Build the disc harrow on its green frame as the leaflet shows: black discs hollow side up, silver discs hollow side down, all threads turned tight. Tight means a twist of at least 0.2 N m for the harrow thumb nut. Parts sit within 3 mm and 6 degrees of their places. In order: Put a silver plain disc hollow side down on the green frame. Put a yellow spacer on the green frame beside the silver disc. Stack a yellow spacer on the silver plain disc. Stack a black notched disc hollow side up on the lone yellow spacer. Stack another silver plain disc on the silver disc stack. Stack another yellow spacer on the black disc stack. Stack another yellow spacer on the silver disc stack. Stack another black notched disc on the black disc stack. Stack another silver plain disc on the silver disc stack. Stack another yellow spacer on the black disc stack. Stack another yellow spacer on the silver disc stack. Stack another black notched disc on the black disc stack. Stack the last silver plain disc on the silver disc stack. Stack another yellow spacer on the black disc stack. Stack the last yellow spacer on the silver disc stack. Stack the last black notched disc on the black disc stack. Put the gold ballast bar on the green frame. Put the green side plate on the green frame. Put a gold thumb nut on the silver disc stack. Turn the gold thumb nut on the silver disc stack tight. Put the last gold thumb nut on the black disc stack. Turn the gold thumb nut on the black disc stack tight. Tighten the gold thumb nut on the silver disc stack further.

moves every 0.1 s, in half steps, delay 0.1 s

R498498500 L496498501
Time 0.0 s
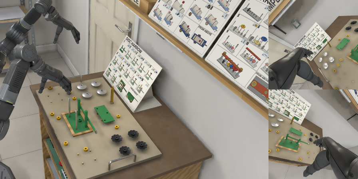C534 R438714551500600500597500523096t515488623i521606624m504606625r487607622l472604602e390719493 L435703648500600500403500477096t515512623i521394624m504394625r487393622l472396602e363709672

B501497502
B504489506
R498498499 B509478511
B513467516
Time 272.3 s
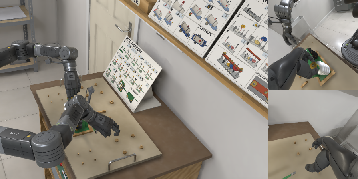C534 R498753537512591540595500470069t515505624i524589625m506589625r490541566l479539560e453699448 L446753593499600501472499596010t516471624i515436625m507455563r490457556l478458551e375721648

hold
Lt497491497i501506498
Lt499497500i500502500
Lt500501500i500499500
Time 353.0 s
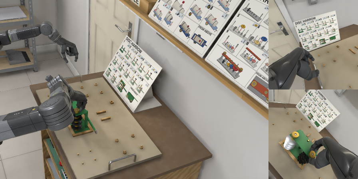C534 R458754569500600500572500570023t512528624i525565625m506566626r490543556l478542551e455684476 L437745672520590462411500454022t516479624i515427626m506457574r490460566l479461559e331721662

Rt501493500i499507500m500506500r500499502l500499501
Rt502495500i499507500m500504500r500500504l500500503
Rt502497500i499504500r500499504l500499503
Rr501497504l501497504
R500498498500498500500t501500500i500499500r500497504l501498505
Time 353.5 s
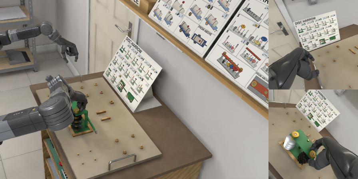C534 R458754569500600500572500570034t513523624i524571626m507571626r490542559l478541553e455684476 L437745672520590462411500454022t516479624i515427626m506457574r490460566l479461559e331721662

R500498498500496500500r500498504
R500498498502484500500r500500502
R500498498502458500500r500500502l500500501
R499498496500440500500r500501501
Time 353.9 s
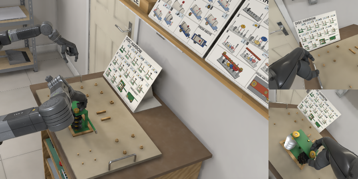C534 R458754570500600501568500574033t515523624i524571626m507571626r490539564l478539559e456685475 L437745672520590462411500454022t516479624i515427626m506457574r490460566l479461559e331721662

R501498496500434500500r500501501
R500498498502444500500
R500498498502472500500r500500501
hold
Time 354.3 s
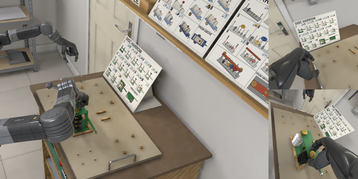C534 R458754569500600500534500594033t515523624i524571626m507571626r490540565l478539559e457691468 L437745672520590462411500454022t516479624i515427626m506457574r490460566l479461559e331721662

hold
R498498499500500500500
hold
hold
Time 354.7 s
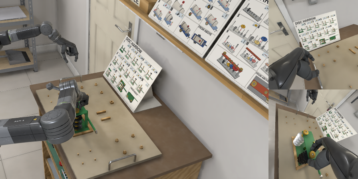C534 R458754570500600501527499596033t515523624i524571626m507571626r490540566l478539559e457692468 L437745672520590462411500454022t516479624i515427626m506457574r490460566l479461559e331721662

R501498496t500502500i500497500m500497500
Rt500507500i500494500m500494500
R499498496500502500500
Rt500504500i500494500m500494500
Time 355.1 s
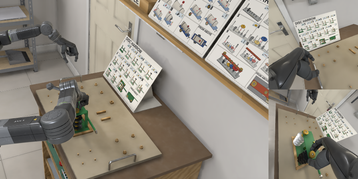C534 R458754569500600501527499596028t515525624i524568626m506568626r490540566l478539559e457692468 L437745672520590462411500454022t516479624i515427626m506457574r490460566l479461559e331721662

R500498498500502500500t500499500i500494500m500494500
Rt501504499i499497499m500497499
R499498496500502500500t502517495i498493497m499493496r500500498l501501499
R499498496500506500500t503529490i498489496m499488494r500500497l501501497
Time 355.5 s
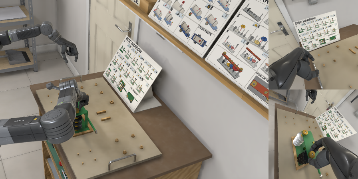C534 R458754570500600500528500596022t515527624i524563626m507564626r490540566l478539559e457692468 L437745672520590462411500454022t516479624i515427626m506457574r490460566l479461559e331721662

R499498496500510500500t504531488i498486495m499486493e497490505
R500496498502514500500i498485495m499485494r500500497l501500498e495484505
R500496498502516500500m499485493r500500497l500500498
R500498498500518500500l500500498
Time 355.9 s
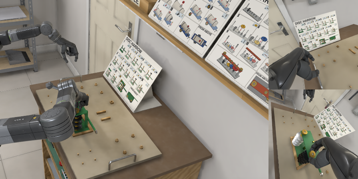C534 R458754569500600500533500594018t514530624i524563625m506564625r490540563l479540556e457690469 L437745672520590462411500454022t516479624i515427626m506457574r490460566l479461559e331721662

R500498498500518500500m500484493r500500497l500500498
R500496498500518500500
R501496496500518500500t508529488r500501497l500501498
R501498498500516500500
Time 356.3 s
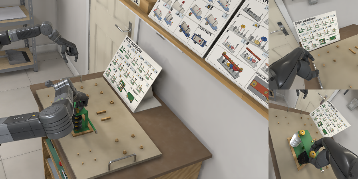C534 R458754570500600501546499589018t511530624i525562625m505564625r490540560l479540554e456688470 L437745672520590462411500454022t516479624i515427626m506457574r490460566l479461559e331720662

R500498498500512500500
R499496496500508500500t510529488i496485494m500485493r500501498l500501498
R500498498500506500500
R500498498500506500500
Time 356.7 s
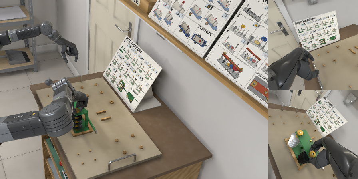C534 R458754569499600501554499584017t511531623i525563625m505563625r490541557l478541552e456687471 L437745672520590462411500454022t516479624i515427626m506457574r490460566l479461559e331720662

R499496496500508500500t511529488r499502499
R500496498500508498500
R500498498500510500500
R499498496500514500500
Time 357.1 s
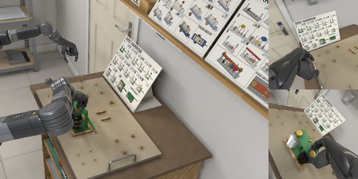C534 R458754570500600501558499582018t513530624i525562625m505563625r490543556l478542551e456686472 L437745672520590462411500454022t516479624i515427626m506457574r490460566l479461559e331720662

R499498496500518500500
R500498498500518500500
R499496496500518500500
R501496496500516500500e494486516
